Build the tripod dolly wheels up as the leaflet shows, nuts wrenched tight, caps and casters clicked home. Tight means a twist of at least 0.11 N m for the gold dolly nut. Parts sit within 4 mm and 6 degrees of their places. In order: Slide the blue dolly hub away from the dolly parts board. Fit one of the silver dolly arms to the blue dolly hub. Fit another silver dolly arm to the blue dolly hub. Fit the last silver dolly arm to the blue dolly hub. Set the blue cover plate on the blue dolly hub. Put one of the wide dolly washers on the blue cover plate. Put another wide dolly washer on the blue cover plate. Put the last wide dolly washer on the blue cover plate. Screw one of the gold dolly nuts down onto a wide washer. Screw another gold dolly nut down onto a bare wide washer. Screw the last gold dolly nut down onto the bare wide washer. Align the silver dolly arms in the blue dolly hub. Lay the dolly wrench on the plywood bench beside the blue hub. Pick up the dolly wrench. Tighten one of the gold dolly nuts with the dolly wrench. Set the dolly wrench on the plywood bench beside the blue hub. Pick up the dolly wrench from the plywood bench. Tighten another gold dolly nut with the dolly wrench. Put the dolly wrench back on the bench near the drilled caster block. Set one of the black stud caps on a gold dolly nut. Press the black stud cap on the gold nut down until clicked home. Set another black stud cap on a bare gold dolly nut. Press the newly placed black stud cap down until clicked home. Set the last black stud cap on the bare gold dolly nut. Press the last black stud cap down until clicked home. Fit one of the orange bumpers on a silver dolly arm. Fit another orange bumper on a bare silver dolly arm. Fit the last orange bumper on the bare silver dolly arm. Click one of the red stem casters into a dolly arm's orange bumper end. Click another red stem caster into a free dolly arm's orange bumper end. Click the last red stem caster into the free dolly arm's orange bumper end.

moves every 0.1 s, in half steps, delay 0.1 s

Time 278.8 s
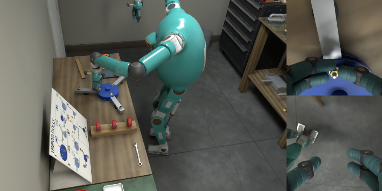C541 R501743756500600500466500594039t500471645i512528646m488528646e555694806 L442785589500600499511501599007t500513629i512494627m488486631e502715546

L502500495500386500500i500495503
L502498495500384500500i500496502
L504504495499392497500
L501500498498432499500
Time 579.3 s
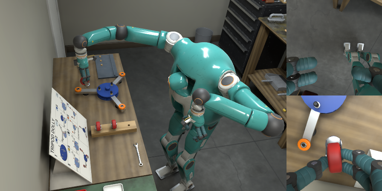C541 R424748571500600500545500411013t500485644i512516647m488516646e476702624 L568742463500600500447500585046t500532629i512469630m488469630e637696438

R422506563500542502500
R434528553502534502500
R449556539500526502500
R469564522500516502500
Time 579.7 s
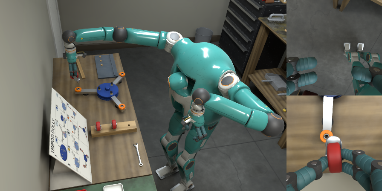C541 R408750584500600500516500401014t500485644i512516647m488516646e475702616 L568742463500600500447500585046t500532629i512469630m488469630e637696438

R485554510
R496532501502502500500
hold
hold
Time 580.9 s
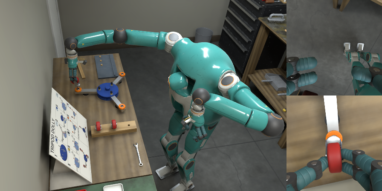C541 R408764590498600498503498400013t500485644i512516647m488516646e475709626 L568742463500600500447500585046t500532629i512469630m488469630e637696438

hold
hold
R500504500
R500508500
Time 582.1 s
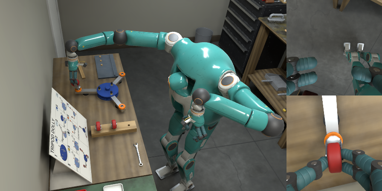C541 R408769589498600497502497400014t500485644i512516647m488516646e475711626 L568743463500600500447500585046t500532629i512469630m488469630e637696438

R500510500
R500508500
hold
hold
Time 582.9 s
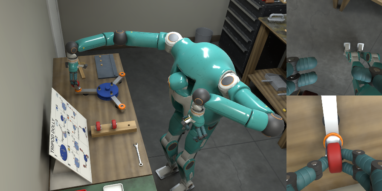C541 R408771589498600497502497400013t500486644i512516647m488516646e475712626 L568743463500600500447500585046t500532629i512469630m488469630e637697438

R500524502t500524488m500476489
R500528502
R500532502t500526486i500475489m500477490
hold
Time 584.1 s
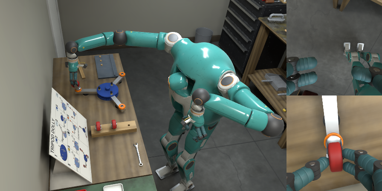C541 R408769589498600497503497400019t500483643i512520647m488520647e475712627 L568743463500600500447500585046t500532629i512469630m488469630e637697438

R507458493500496498500i500506500
R526470468502480500500t500493501
R549484441502462502500
R563496425502452502500
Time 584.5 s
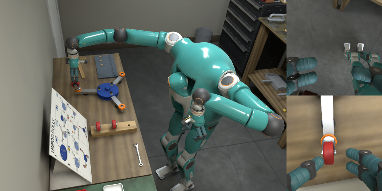C541 R412761585498600497512498401033t500475645i512526647m488526647e475708627 L568742463500600500447500585046t500532629i512469630m488469630e637696438

R568500418502448500500t500499501
R566502417504446499500
R567502414502446500500t500499500
R568502416502446500500
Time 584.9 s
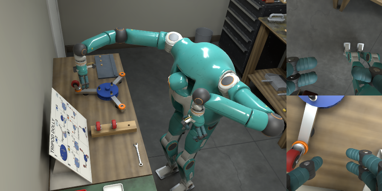C541 R426761567498600499550500413035t500473646i512526647m488526647e475708626 L568742463500600500447500585046t500532629i512469630m488469630e637696438

R568502416502448500500
R568502416502448500500
R566502417502448500500
R568502416502446500500
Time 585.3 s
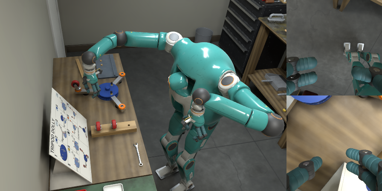C541 R440761549499600500579501439036t500473645i512526647m488526647e475708618 L568742463500600500447500585046t500532629i512469630m488469630e637696438

R568502416502448500500
R566502417500448500500
R568502416500446500500
R568502416502446500500
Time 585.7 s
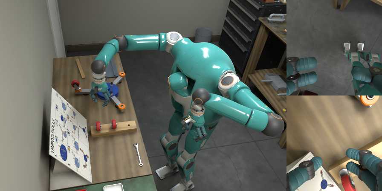C541 R455761531499600500597501474036t500473645i512526647m488526647e475709605 L568742463500600500447500585046t500532629i512469630m488469630e637696438

R566500417502448498500
R562504421500450498500
R557510428500456500500
R538516451500470500500
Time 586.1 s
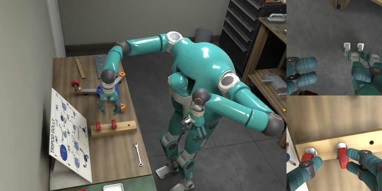C541 R469762514499600501599501513036t500473645i512526647m488526647e479709589 L568742463500600500447500585046t500532629i512469630m488469630e637696438

R523520473500482500500
R507516491
R502508498
hold
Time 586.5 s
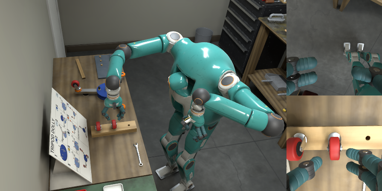C541 R473765508499600502597501524036t500473645i512526647m488526647e482710582 L568742463500600500447500585046t500532629i512469630m488469630e637696438

hold
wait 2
R499508504498506498500t500502499i500497499m500498499
R497518508497510496500t500511497i500490498m500491498
R497526508498508498500t500503499i500496499m500497499
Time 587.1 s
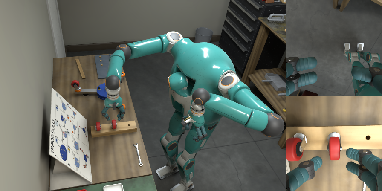C541 R473765508499600501597501524036t500473645i512526647m488526647e482711582 L568742463500600500447500585046t500532629i512469630m488469630e637696438

R498526502t500512497i500490498m500490498
R500526500t500496502i500503501m500502501
R500522498i500504501m500503501
R500514500
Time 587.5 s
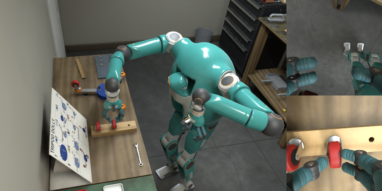C541 R473771509500600500598500519018t500482643i512518645m488518645e481714584 L568743463500600500447500585046t500532629i512469630m488469630e637696438

hold
hold
hold
Rt500508500i500492500m500492500
Rt500503499i500498500m500498500
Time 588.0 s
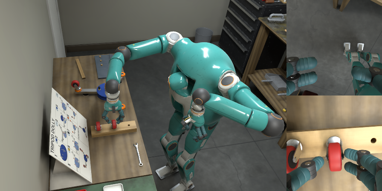C541 R473773509500600500598500519030t500476645i512523646m488523646e481715584 L568742463500600500447500585046t500532629i512469630m488469630e637696438

Rt500513495i500490497m500491497
Rt500505500i500495500m500496500
Rt500502502i500497501
Rt500504499i500496499m500496499
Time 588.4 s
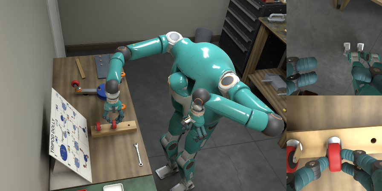C541 R473773509500600500598500519017t500483644i512517646m488518646e481715584 L568743463500600500447500585046t500532629i512469630m488469630e637696438

Rt500517491i500487494m500487494
Rt500527484i500479489m500479490
hold
Rt500526486i500478491m500478491
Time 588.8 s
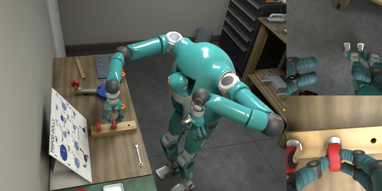C541 R473773509500600500598500519013t500485644i512515645m488516645e481715584 L568743463500600500447500585046t500532629i512469630m488469630e637697438

Rt500526486i500478491
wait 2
R500486500
R500470500
R500454500
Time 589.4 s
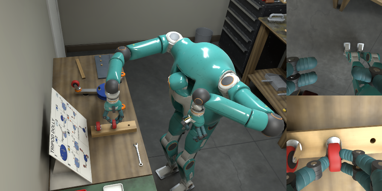C541 R473772509500600500598500519013t500485644i512515646m488516645e481714584 L568743463500600500447500585046t500532629i512469630m488469630e637697438

R500444500
R500426502
R503414510500498500500
R513422539500490500500
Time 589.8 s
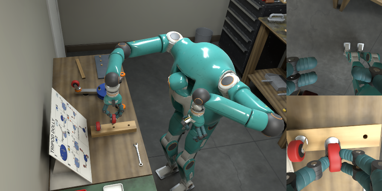C541 R473760509500600500598500519013t500486644i512515646m488516646e481708584 L568743463500600500447500585046t500532629i512469630m488469630e637696438

R523442568500480500500
R528470589500474500500i500481492m500476489
R531490599502470500500
R534504602502470500500
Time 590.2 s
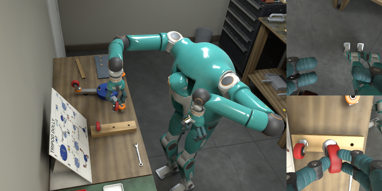C541 R477747522500600499595501531011t500487643i512513645m488517646e478702596 L568743463500600500447500585046t500532629i512469630m488469630e637696438

R533512597502472500500
R527536579502476498500
R520556558502482498500
R510556531
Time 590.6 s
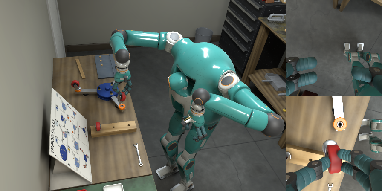C541 R484750542500600500587500550011t500487643i512513645m488517646e475704615 L568742463500600500447500585046t500532629i512469630m488469630e637696438

R503542510
R502522500
hold
R500500500
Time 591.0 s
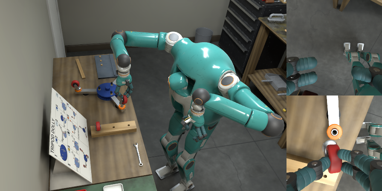C541 R485759546500600500585500553011t500487643i512513645m488517646e475709620 L568743463500600500447500585046t500532629i512469630m488469630e637696438

hold
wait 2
R498498498505498495500
R498498498513496492500
R497498496519496489500
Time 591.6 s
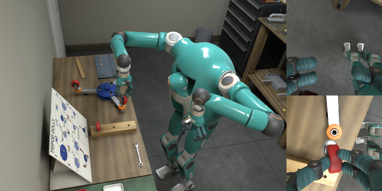C541 R485759546502600502585498553011t500487643i512513645m488517646e475709619 L568742463500600500447500585046t500532629i512469630m488469630e637696438

R497498496522496487500t500524487i500482492m500475488e502486457
R496498497521496487500
R496498497515496492500e502482471
R500502500507498495500
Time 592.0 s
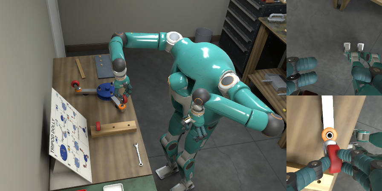C541 R484758545510598517582482554011t500487643i512513645m488516646e475707611 L568742463500600500447500585046t500532629i512469630m488469630e637696438

R500498500502500500500
hold
hold
R497508508e501496508
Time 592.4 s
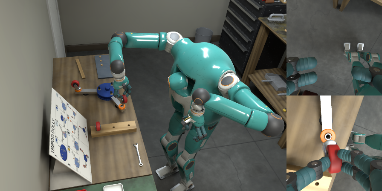C541 R484759545512597520581479554011t500487643i512513645m488516646e475705609 L568743463500600500447500585046t500532629i512469630m488469630e637696438

R492514517502500500500e500492514
R490516519e500492516
R492516517502498500500e498494514
R495508511e499494510
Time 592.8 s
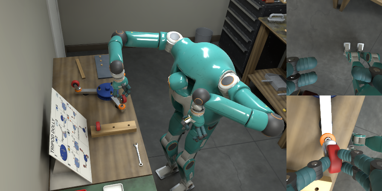C541 R483761548512597521581478554011t500487643i512513645m488516646e475704611 L568743463500600500447500585046t500532629i512469630m488469630e637697438

hold
hold
hold
hold
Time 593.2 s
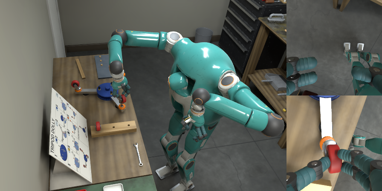C541 R482762550511597522581478555011t500487643i512513645m488516646e475704612 L568742463500600500447500585046t500532629i512469630m488469630e637696438

hold
R500502500
R500508500
R500512500
R500512498
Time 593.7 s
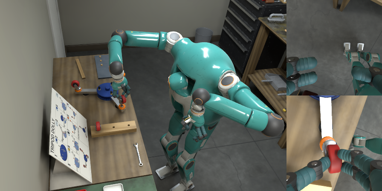C541 R482763550511597522581478555011t500487643i512513645m488516646e475704612 L568743463500600500447500585046t500532629i512469630m488469630e637696438

R500510498
R500510500
R500510500m500474487
R500512500
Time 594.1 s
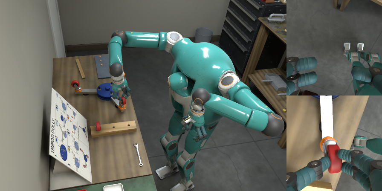C541 R482766550511597522581478555011t500487643i512513645m488516646e475705612 L568743463500600500447500585046t500532629i512469630m488469630e637696438

R500512500
R500510500
R500510500
R500512500
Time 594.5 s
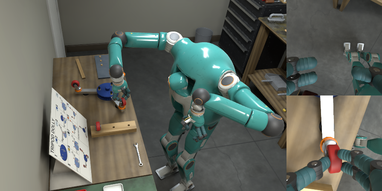C541 R482768550511597522581478555011t500486643i512513645m488516646e475707612 L568743463500600500447500585046t500532629i512469630m488469630e637697438

R500508500
hold
hold
R500500500
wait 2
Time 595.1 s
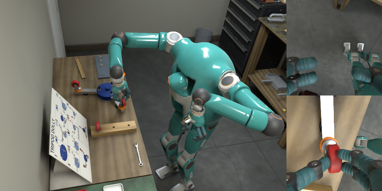C541 R482769550511597522581478555011t500487643i512513645m488516646e475707612 L568743463500600500447500585046t500532629i512469630m488469630e637697438

hold
R500500500
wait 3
Rt500522489i500484493m500475487
Rt500511495i500492497m500487495
Rt500499500i500500501m500500501
Rt500498500i500502500m500502500
Rt500498500i500503500m500503500
Rt500497500i500504500m500503499
Rt500494501i500508501m500505500
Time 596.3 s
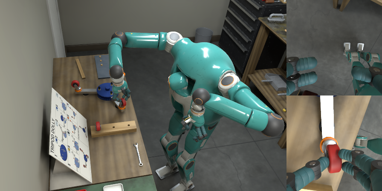C541 R482769550511597522581478555016t500484644i512515646m488519647e475707612 L568743463500600500447500585046t500532629i512469630m488469630e637696438

Rt500493501i500509501
Ri500506500
Rt500496501i500503500
hold
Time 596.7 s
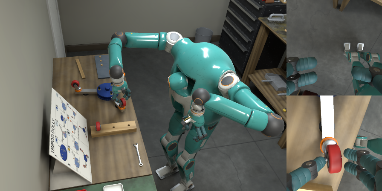C541 R482769550511597522581478555028t500477644i512523646m488523647e475707612 L568743463500600500447500585046t500532629i512469630m488469630e637696438

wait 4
R500502500496502503500
R500506502489502508500
R503508504481504511500
R505508505478504513500
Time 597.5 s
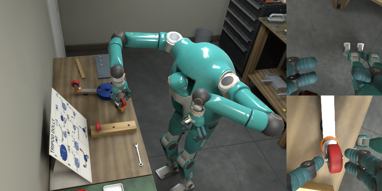C541 R482770549509598518582482555031t500475645i512524646m488523647e475707614 L568743463500600500447500585046t500532629i512469630m488469630e637696438

R503506504477504511500
R502504502481504509500
R502504502489502506500
hold
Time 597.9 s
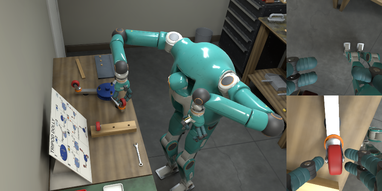C541 R483771550501600502584498554031t500475645i512524646m488523647e475708623 L568742463500600500447500585046t500532629i512469630m488469630e637696438

hold
hold
R502496498
R502492498
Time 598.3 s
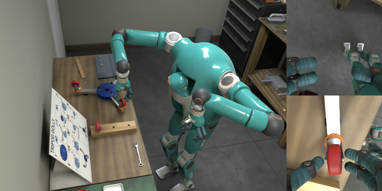C541 R483771550500600500584500554031t500475645i512524646m488523647e475708624 L568743463500600500447500585046t500532629i512469630m488469630e637696438

hold
hold
hold
Rt500508500i500493500m500491500
Rt500503500i500499500m500497500
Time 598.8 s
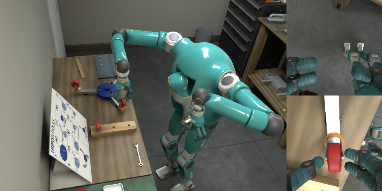C541 R483770550500600500584499554030t500475645i512524646m488523647e475707624 L568743463500600500447500585046t500532629i512469630m488469630e637696438

Rt500512496i500491498m500490497
Rt500505500i500496500m500494500
Rt500503501m500496501
Rt500503499i500498499m500497499
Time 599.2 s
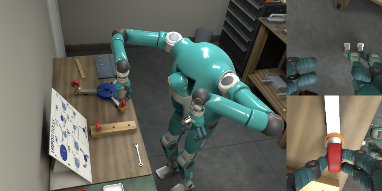C541 R483770550500600500584500554017t500483645i512518646m488517647e475707624 L568743463500600500447500585046t500532629i512469630m488469630e637696438

Rt500515492i500488495m500488494
Rt500526485i500480491m500479489
Rt500526485i500480491m500479490
Rt500526486i500479491m500478490
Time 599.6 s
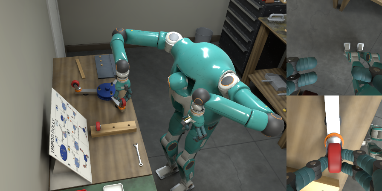C541 R483770550500600500584499554014t500485644i512516645m488515646e475707624 L568743463500600500447500585046t500532629i512469630m488469630e637697438

hold
hold
R500504500
R500510500
R500514500
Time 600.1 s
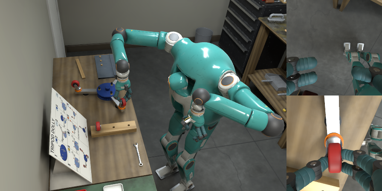C541 R483770550500600500584500554013t500485643i512516645m488515646e475707624 L568742463500600500447500585046t500532629i512469630m488469630e637696438

R500518502
R500522502500500500500
R500526502
hold
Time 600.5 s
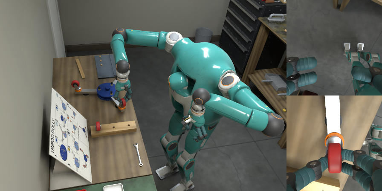C541 R483771549500600500584500554013t500485643i512516645m488515645e475708624 L568743463500600500447500585046t500532629i512469630m488469630e637697438

hold
R501516504t500514494i500489497m500488496
R501510504t500500501i500499500m500499500
R500504502t500499500i500501500m500501500
R500496502t500498500i500502500m500503500
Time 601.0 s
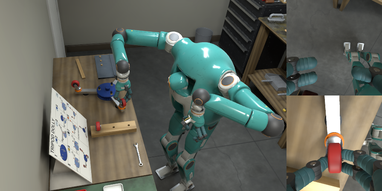C541 R483771549500600500584500554014t500484643i512517645m488516646e475708624 L568743463500600500447500585046t500532629i512469630m488469630e637697438

R500482502t500497500i500503500m500503500
R500468500t500494500i500506500m500507500
R502458500t500492501i500506501m500507501
R497458496500502500500i500505501
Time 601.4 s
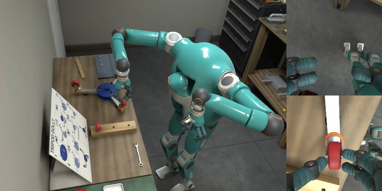C541 R483767549500600500584500554022t500480644i512520645m488520646e475706624 L568742463500600500447500585046t500532629i512469630m488469630e637696438

R480464472500506500500t500496501i500503501
R462476444500512500500t500498501i500502501m500502500
R450490426500516500500
R443496417500516500500
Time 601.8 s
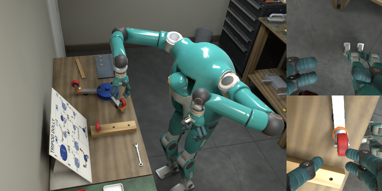C541 R479760544500600500587500550034t500474645i512525646m488525647e475703619 L568742463500600500447500585046t500532629i512469630m488469630e637696438

R440500413500518500500
R440500413500518500500
R440500413500518500500
R440502413500518500500
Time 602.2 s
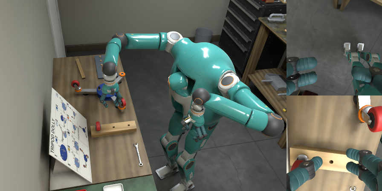C541 R467759526501600500592499538035t500473645i512526647m488526646e477704600 L568742463500600500447500585046t500532629i512469630m488469630e637696438

R448506424498516502500
R455508435498512502500
R465512448498510502500
R477520467500508502500
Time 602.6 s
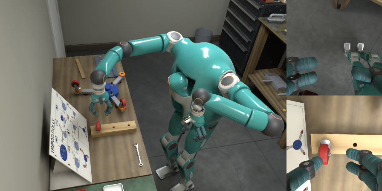C541 R455760509501600501596499527035t500473645i512526647m488526646e484705578 L568742463500600500447500585046t500532629i512469630m488469630e637696438

R486518484
R493510493
hold
hold
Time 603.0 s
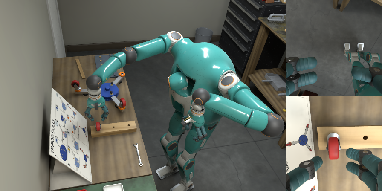C541 R452763505500600501597499524035t500473645i512526647m488526646e490706569 L568742463500600500447500585046t500532629i512469630m488469630e637696438

hold
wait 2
R500502498
hold
hold
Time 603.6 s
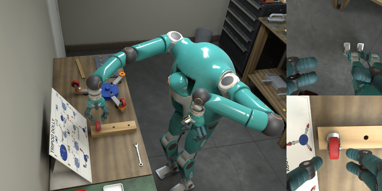C541 R452763504500600501597500524035t500473645i512526647m488526646e490706568 L568742463500600500447500585046t500532629i512469630m488469630e637696438

hold
R498514502498504500500t500502500i500498500m500498500
R499530504498506500500t500507498i500495499m500495499
R499538504500506498500t500502500i500498500m500498500
